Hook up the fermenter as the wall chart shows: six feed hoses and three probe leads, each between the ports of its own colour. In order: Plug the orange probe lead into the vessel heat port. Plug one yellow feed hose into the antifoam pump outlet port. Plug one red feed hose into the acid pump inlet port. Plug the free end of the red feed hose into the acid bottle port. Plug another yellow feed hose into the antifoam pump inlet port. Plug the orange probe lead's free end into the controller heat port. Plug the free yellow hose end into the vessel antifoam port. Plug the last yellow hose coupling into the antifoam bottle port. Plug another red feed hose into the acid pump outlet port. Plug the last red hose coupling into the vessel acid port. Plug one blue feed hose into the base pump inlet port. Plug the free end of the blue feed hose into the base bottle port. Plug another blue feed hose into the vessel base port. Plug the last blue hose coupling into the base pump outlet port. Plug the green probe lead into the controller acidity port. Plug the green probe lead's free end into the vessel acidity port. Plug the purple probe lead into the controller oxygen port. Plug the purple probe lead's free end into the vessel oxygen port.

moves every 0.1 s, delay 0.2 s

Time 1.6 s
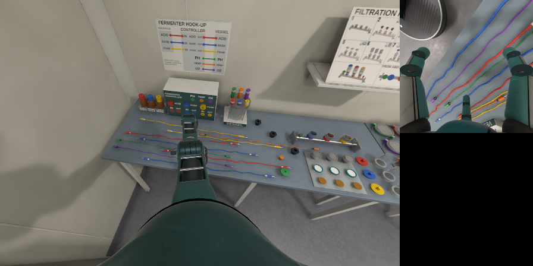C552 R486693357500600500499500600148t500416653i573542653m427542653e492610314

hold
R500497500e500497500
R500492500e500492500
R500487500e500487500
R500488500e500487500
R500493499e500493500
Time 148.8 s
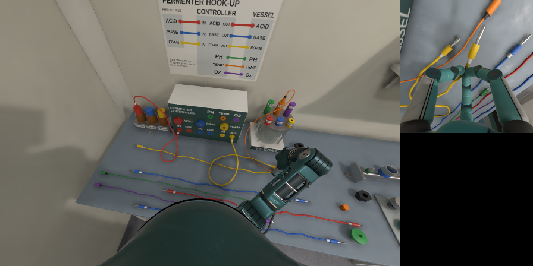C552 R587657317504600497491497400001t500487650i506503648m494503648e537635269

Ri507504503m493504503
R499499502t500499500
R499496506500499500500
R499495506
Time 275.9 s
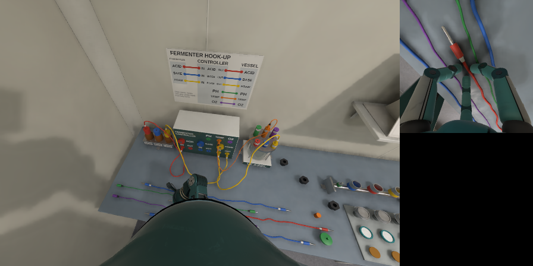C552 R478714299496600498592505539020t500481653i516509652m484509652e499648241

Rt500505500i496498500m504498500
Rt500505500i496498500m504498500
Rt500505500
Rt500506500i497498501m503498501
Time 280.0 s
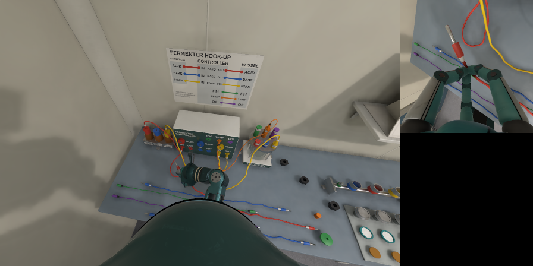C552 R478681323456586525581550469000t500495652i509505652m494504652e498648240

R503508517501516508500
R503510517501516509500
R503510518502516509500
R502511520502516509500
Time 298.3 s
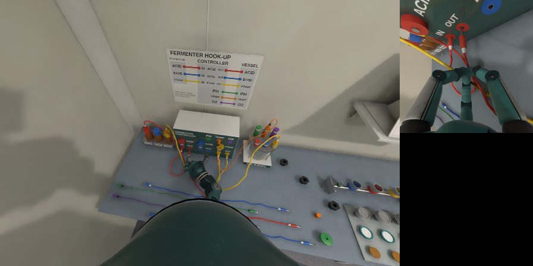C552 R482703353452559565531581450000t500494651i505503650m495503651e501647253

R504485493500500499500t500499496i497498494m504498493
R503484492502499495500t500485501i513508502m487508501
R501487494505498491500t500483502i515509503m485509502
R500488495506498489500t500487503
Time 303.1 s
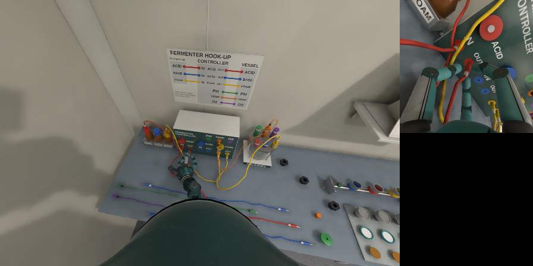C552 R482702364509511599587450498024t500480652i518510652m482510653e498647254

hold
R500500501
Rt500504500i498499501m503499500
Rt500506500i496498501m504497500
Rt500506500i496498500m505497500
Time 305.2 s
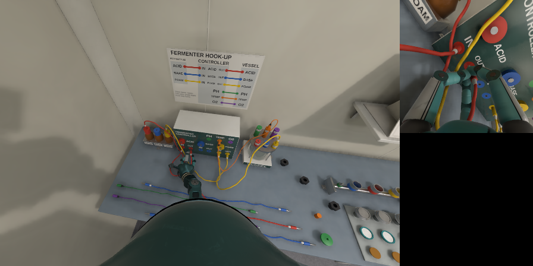C552 R482703368508512599586450499000t500501646i508504651m492504651e498646259

hold
Rt500492504i494496499m505497500
R505497502i493496499
Rm506497500
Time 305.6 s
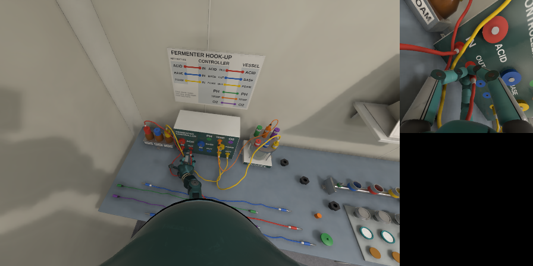C552 R482703367508512599586450499000t500494650i508505654m492505653e499646258

Ri503501497m498501498
Rt500493501i509505496m492505497
Rt500486500i515509495m485509496
Rt500484500i517510497m483510498
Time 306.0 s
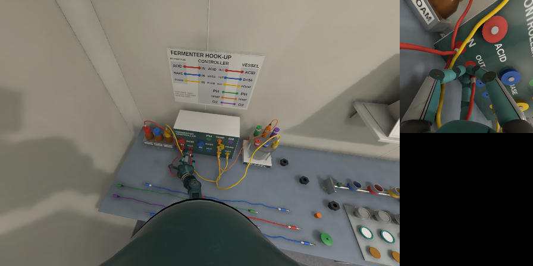C552 R482703367508512599587450499002t500489652i507504655m493504655e498646258

Rt500487500i514508498m485509499
Rt500492500i503502502m495503501
Ri498499503m502499502
Rt500499500i495497503m505497502
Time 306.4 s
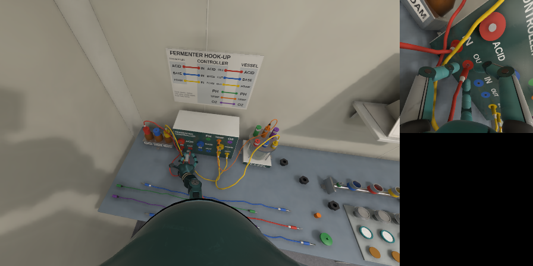C552 R482702368509512599587450498037t500474652i523514649m477513650e497646259

hold
Rt500501500
Rt500502501
Rt500503501
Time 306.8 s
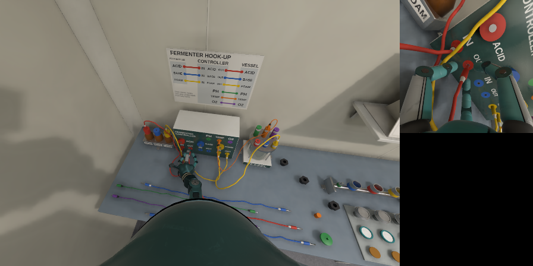C552 R483702368509512599587450498035t500471652i521512653m479512652e498646259

Rt500503501
hold
Rt500501500
Rt500501500
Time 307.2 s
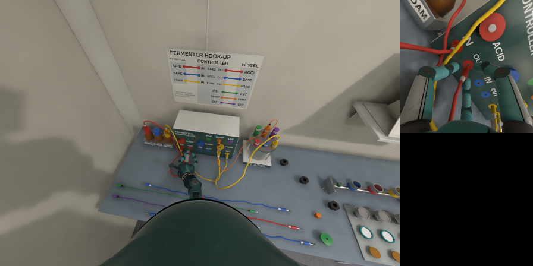C552 R483702368509512599587450498031t500475653i520512653m480512652e498646259

hold
hold
R500502498t500504500i496498500m504498500
R500504496501501500500t500505498i493496497m506497498
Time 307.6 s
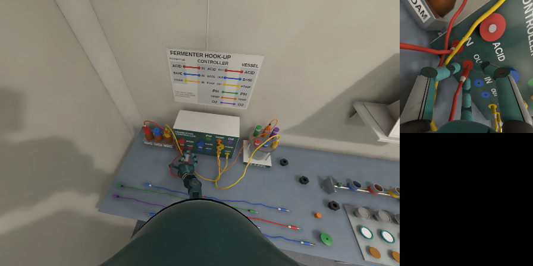C552 R483702368509512599587450498030t500477653i520512653m480512652e498646259

Rt500502500i498499500m501499500
Rt500504500i496498500m503498500
hold
Rm503498500
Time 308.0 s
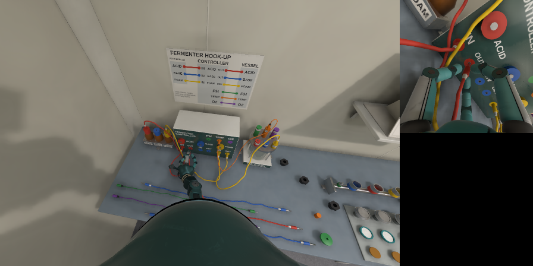C552 R483703367509511599587450497021t500481652i516509652m483510652e498646259

Rt500504498i493496497m506496497
Rt500512494i484491491m515491491
Rt500501500i498499500m501499500
Rt500506498i492496496m508495496
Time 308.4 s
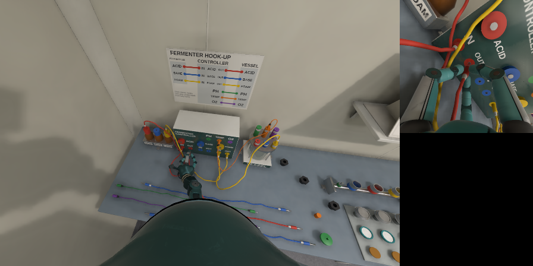C552 R483703367509511599587450497012t500485651i511506651m487507651e498646259

Rt500513494i484491490m516490490
Rt500516491i481489487m520489487
R500499500t500513493i484491490m517490490
R500498501t500511495i487492492m514492492
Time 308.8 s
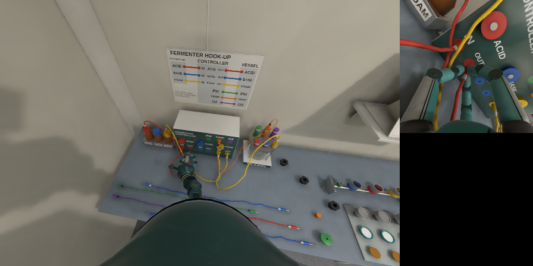C552 R483703367509511599587450497009t500487651i509505651m488507651e498646259

Rt500510495i488493493m513492493
Rt500509495i489494493m512493493
Rt500509496i490494494m511494494
Rt500508497i491495495m510494495
Rt500507497i492495495m509495495
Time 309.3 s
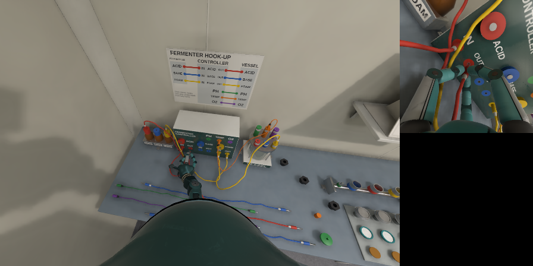C552 R483703367509511599587450497009t500487651i510505651m488507651e498646258

R500498501i492496496m509495496
Rt500508496i490494495m511494495
R500498502t500515492i483490488m519489488
R500499504t500519489i477487483m524486483
R500499506
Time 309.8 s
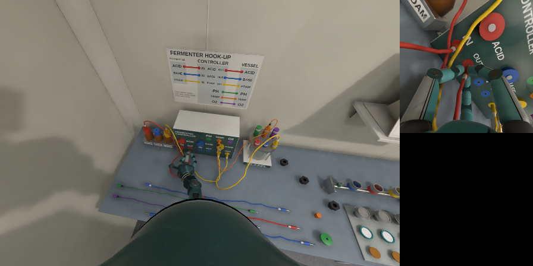C552 R483702367509511599587450497009t500487652i510506651m488507651e498646258

R501499507t500519489
R501499506
hold
hold
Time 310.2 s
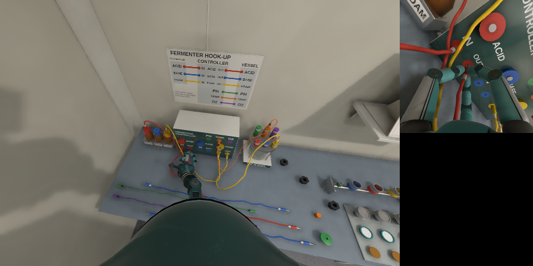C552 R483702369509511599587450497007t500487651i509505650m489507651e498646260

R501498506t500523486i474485479m528484479
R501498507t500524485i473485478m529483478
R500499508
R499500506
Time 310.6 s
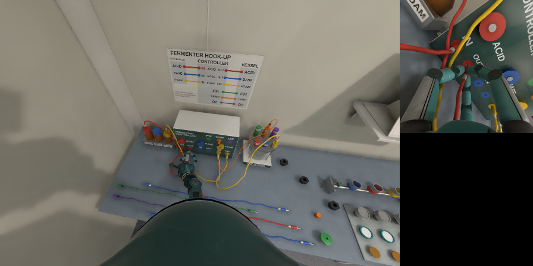C552 R483702369509511599587450497007t500487651i508505650m489507651e498646260

R500500505
R501501506
R502500506
R502499506
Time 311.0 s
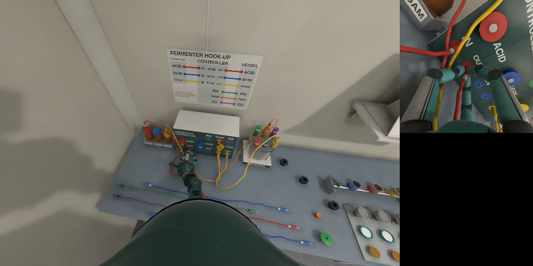C552 R483702371509511599587450497007t500487651i508505650m489507651e497646262

R502499507
R501499507
hold
hold
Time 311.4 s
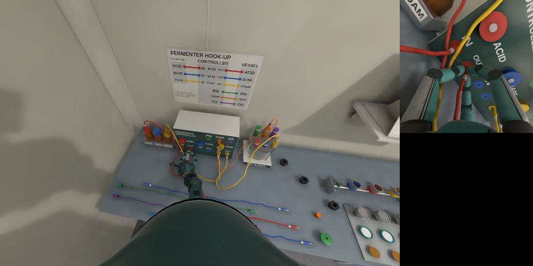C552 R483702371509511599587450497007t500487651i508505650m489507651e498646262

R501498509
R501498510
R501498511
R501499512
R501500513
